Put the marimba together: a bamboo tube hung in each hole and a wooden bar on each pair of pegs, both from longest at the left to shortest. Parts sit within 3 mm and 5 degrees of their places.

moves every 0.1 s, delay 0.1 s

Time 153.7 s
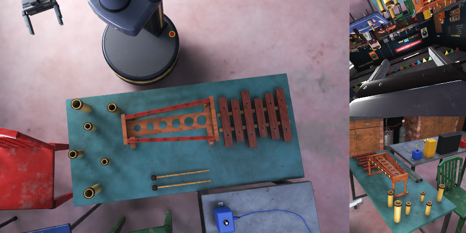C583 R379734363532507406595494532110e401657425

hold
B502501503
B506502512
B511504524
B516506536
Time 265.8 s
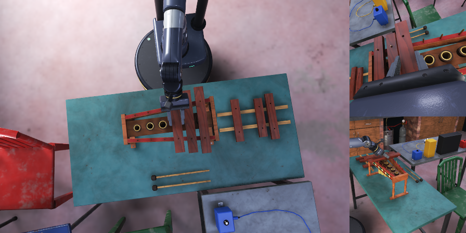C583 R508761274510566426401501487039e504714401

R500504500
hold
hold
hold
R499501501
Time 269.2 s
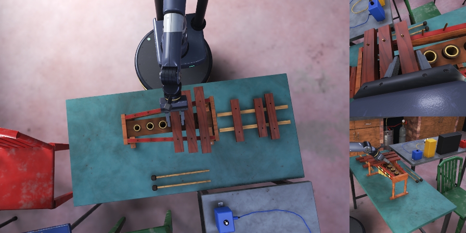C583 R507770274510566426401501487047e504714399

R500492500
R501486501
R506483502
R514483502
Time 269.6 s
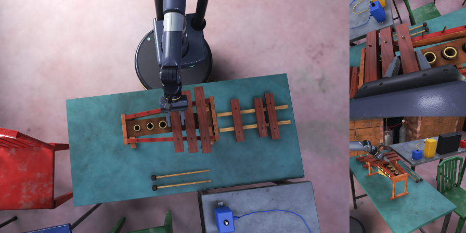C583 R507767274510566426401501487047e504714400

R528485504
R541489506
R549493507
R550496507500500500503
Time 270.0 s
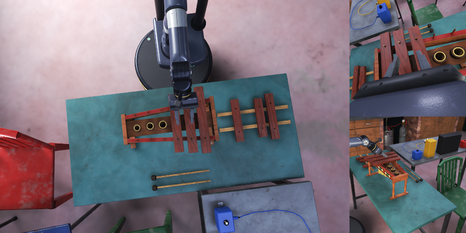C583 R519761276510566426401501487047e503714402

R551498508
R552500508
R552502508499500499500
R551504507
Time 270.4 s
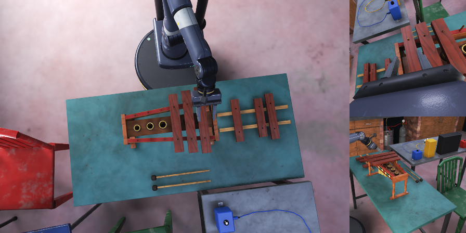C583 R542760279510566426401500487050e501714399

R551508507
R549512507
R548515507
R548519508499499500500
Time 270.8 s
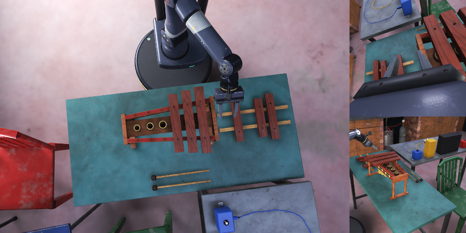C583 R564763283510566425401501488050e505714391

R546522507
R544525507
R542529507
R540530506
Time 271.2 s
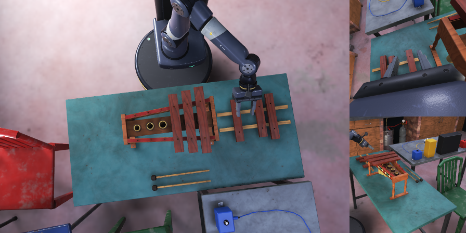C583 R585773286510565425401500487050e516715383

R540531506
R540532506
R539532506
R539532507499499499500
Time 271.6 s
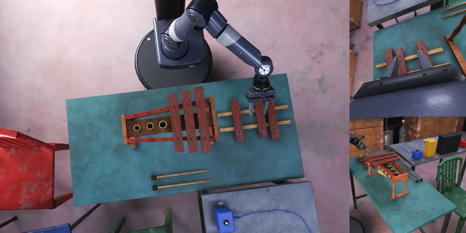C583 R605789289510565425401500487050e534721374

R540532507
R538530506
R534527505
R529522505
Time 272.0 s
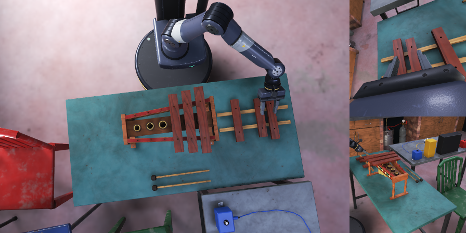C583 R621801292510565424401501487050e546727371

R518514504
R509507502
R504503501
R502501500
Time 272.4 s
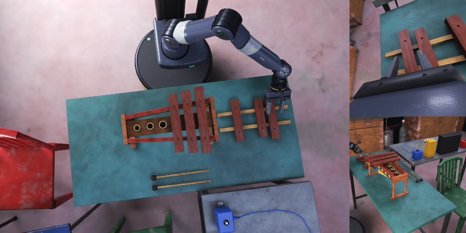C583 R630809293511565424401501487050e555733369

hold
hold
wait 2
R499505494
R500511489
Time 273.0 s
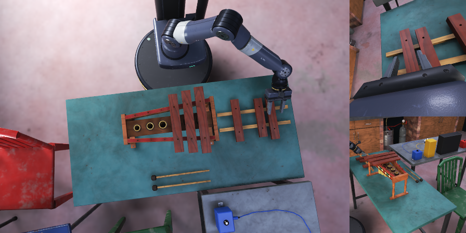C583 R630809293511565424401501486050e555733369

R500516488
R500517491
R500515495
R500512499
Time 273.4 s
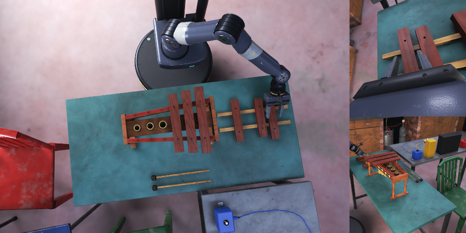C583 R631816289511565425401501487050e558737366

R499506501
hold
hold
R499499500500500500460
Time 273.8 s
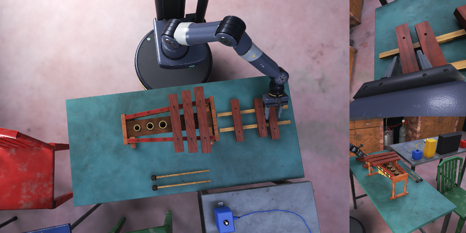C583 R631819288511565424401501487050e559738365

R499499500500500500460
R499499500500500500460
R499499501500500500460
hold
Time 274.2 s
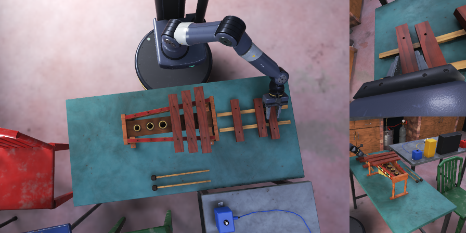C583 R631819288511565424401501487040e559738365

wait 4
R499491500
R498482500
R494472500
R489467499
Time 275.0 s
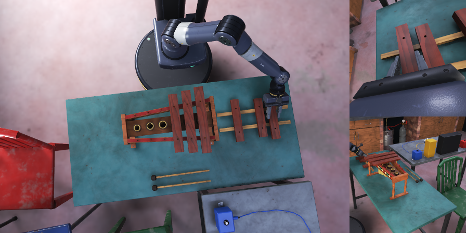C583 R631816288511565425401501487039e558737365

R478464498
R468461496
R461462496
R458465496
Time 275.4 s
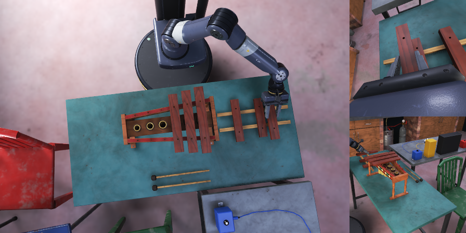C583 R622801287511565425401501486039e547728369

R457468495
R456469495
R455469496
R456469496
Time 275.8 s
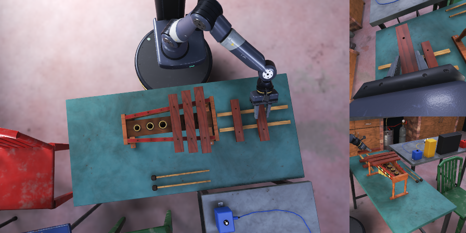C583 R603786285511565424401501486039e531720374

R456469495
R456469495
R454470495
R453473495
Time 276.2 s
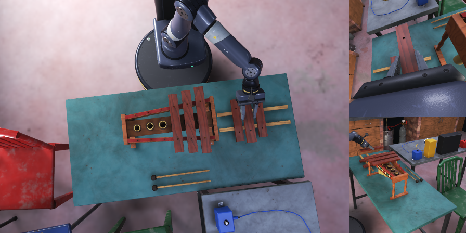C583 R585773283511565424401501486039e517715381

R452475495
R451479495
R449482495
R448485495
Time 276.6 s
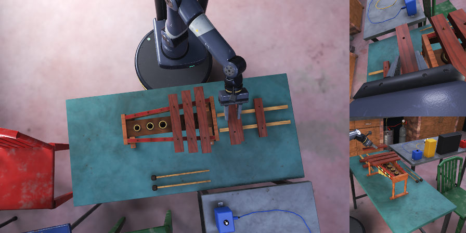C583 R564763280511564424401501486039e506714390

R448489495
R448493494
R446496494
R446498495
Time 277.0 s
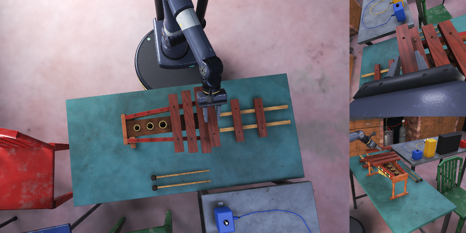C583 R539758277511564424401501486039e501714401

R446498495
R446500494
R447500494
R447501495
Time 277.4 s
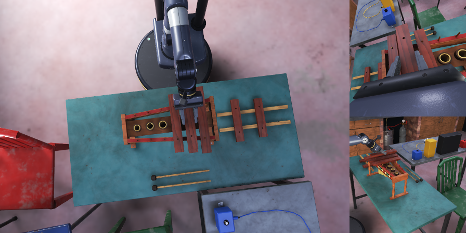C583 R518758275511564424401501486039e503714403

R451502495
R456504495
R470506497
R484507499
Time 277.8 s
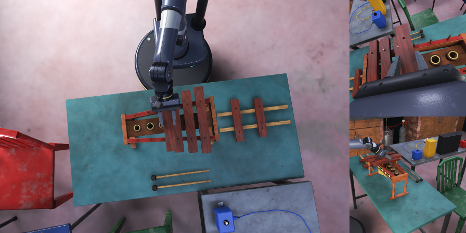C583 R497759272511564424401501486039e505714399

R494508499
R499507500
R500504500
R500501500
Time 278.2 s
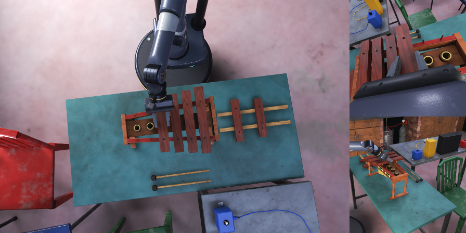C583 R493762272511564424401500487039e505714398

hold
R500500501
hold
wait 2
R499501501
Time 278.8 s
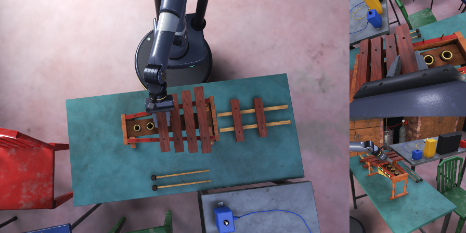C583 R493763272511564424401500487039e505714398

R499504501
R500505501
R500505501
R500505500
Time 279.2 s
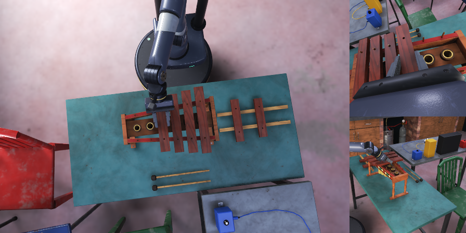C583 R493764272511564424401500487039e505714398

R499505500
R499505500
R500504501
R500505501
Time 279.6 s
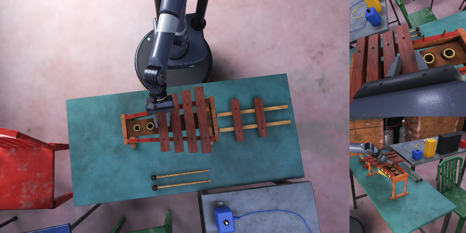C583 R493767272511564424401500487039e505714397

R500505501
R499505501
R499505501
R499505501
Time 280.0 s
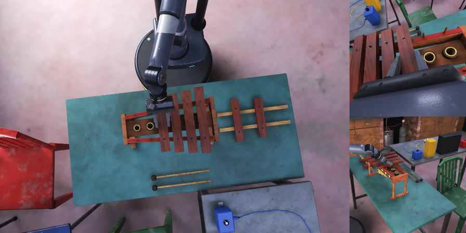C583 R493769272511564424401500487039e505714397

R500504501
hold
hold
R500499500
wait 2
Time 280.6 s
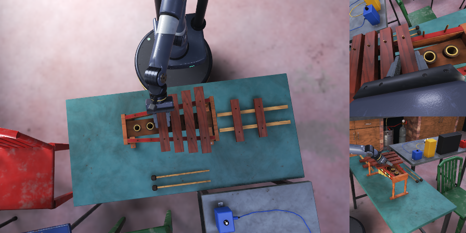C583 R493770272511564424401500487039e505714397

hold
R499500500500500500514
R499500501500500500508
hold
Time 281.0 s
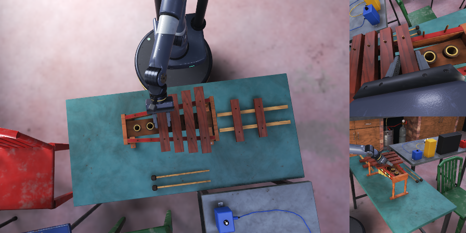C583 R493770272511564424401500487047e505714397

hold
R500497500
R500491500
R502485500
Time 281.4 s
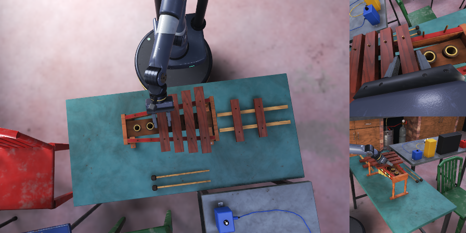C583 R493769272511564424401500486047e505714397

R506482501
R516483503
R531487504
R543490506501500500500
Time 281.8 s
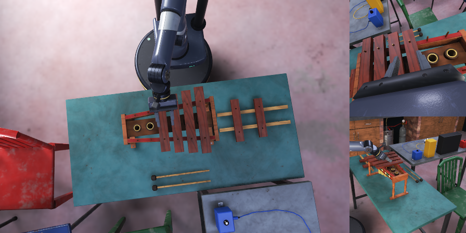C583 R498762273510564424401500487047e505714399

R548494508
R550497508500500499503
R551498508500500499500
R552499508501500500500
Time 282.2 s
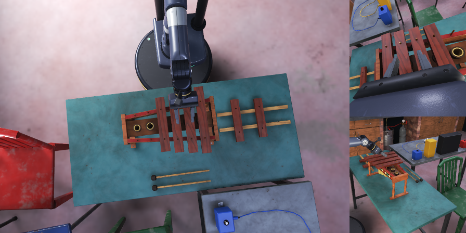C583 R522760277510565425401501487050e502714404

R551500507
R550501507
R551502508
R552505508
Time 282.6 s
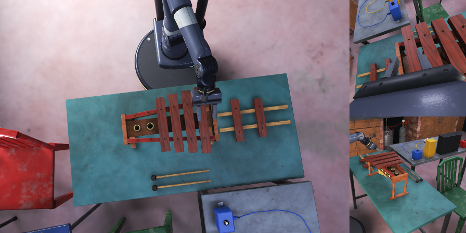C583 R545760280510566425401500487050e501714399

R551509508
R549513507501500499500
R548518507
R544524507501499500500
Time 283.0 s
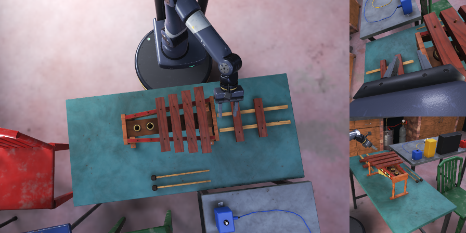C583 R564765284510566426401501488050e504714393

R538530506
R533538505
R525544504
R518548504
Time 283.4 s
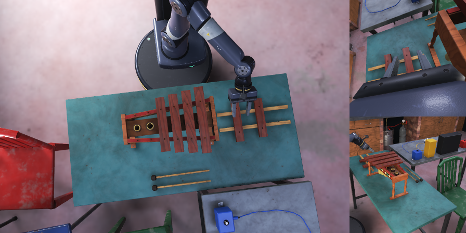C583 R580779286510567426401500487050e513715384

R512550503
R507548502
R503542501
R501533501
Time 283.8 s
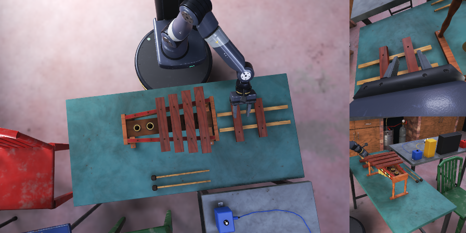C583 R585801287510567426401501487050e523717377

R500521501
R500510500
R499504500
hold
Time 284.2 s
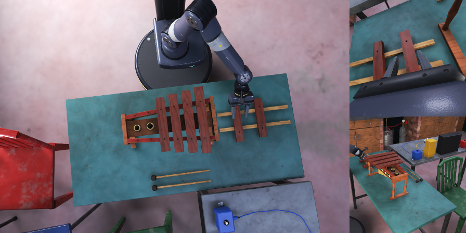C583 R586809287510567426401501487050e527719373

hold
hold
R499506494
R500512488
R500517488
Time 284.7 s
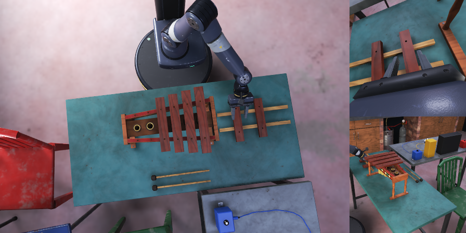C583 R586811285510567426401501487050e528719372

R499517492
R500515496
R499512498
R499507500
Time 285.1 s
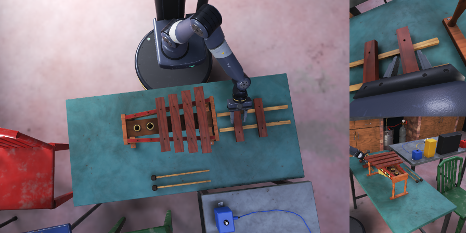C583 R586818282510567426401501487050e533722367

hold
hold
R499499500501500500460
R499499500501500500460
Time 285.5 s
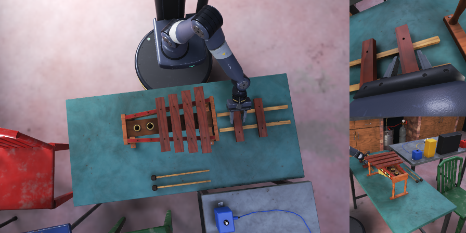C583 R586820282510567426401501487050e534723366

R499499500500500499460
R499499501500500499460
R499499501500500500500
hold
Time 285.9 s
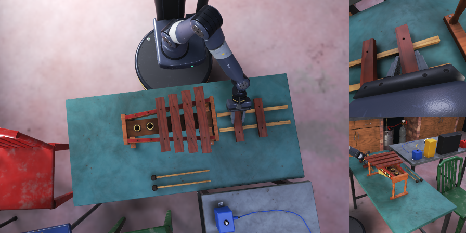C583 R586819282511567427401501487040e533723366

hold
R499491500
R499482500
R499473500
R499466500
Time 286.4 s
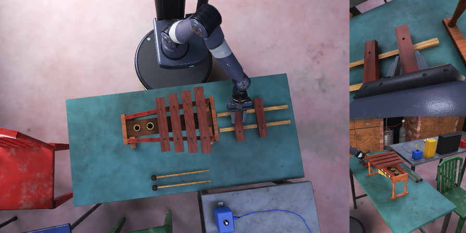C583 R586816282510567427401501487040e532722368

R497457500
R494449499499501500500
R491448499
R487448498
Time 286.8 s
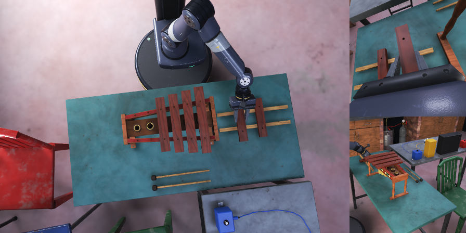C583 R585795282510567426401501487040e522717376

R481451498
R475453498500500500500
R469458497
R463462496
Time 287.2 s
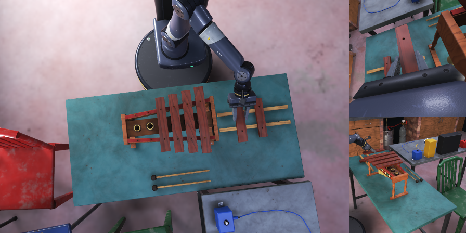C583 R578777281510567426401501487040e514715382

R457468495
R453474495
R451482495
R448485495
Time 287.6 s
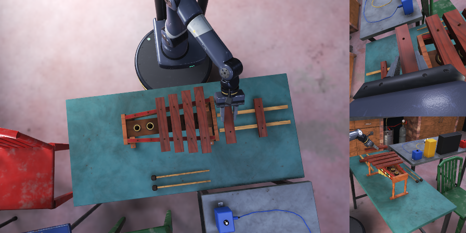C583 R557762279510567426401501487040e504714393

R449490495
R448494495
R447497495
R448498495
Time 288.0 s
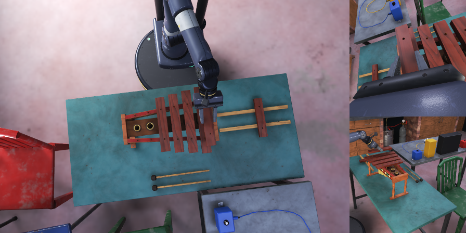C583 R537758276510567426401501487040e502714398

R448499495
R448500495501500500500
R448500495
R447500495
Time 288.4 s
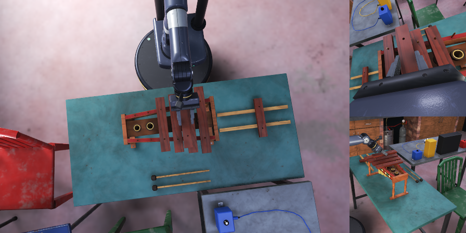C583 R515758274511567427401501487040e504714401

R446500495
R448501495
R451503495
R459504496
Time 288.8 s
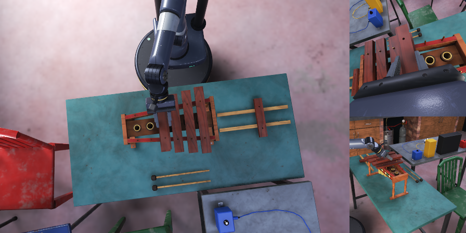C583 R492758271511567427401501487040e505714396

R472506497
R484508499
R494507500
R499506500
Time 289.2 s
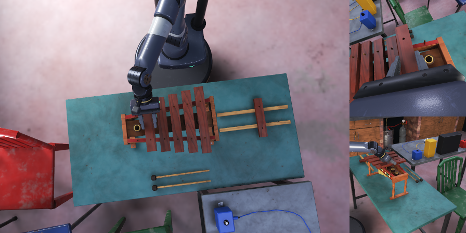C583 R479761270510567427401501487040e503714391

R500504500
hold
R500500500
hold
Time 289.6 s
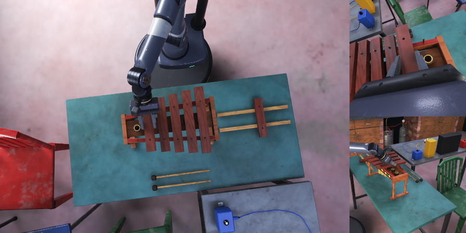C583 R479763270510567427401501487040e503714391

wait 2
R500501501
R500503501
R500504500
R500504500500499500500
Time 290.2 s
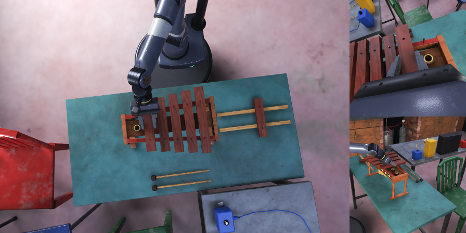C583 R479764270510567427401501487040e503714391

R500505500
R499505501
R499505501
R500504500
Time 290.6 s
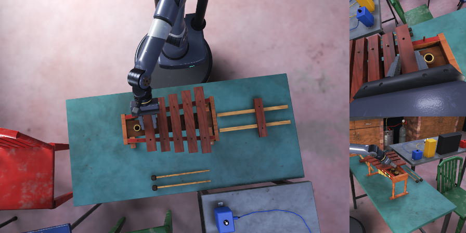C583 R479766270511567427401501486040e503714390

R500504500
R500505500
R500505501
R500505501
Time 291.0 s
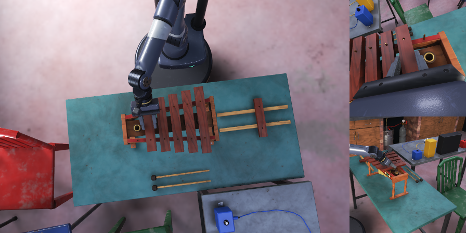C583 R479769270511567427401501486040e503714390

R499504500
R499504500
R500503500
hold
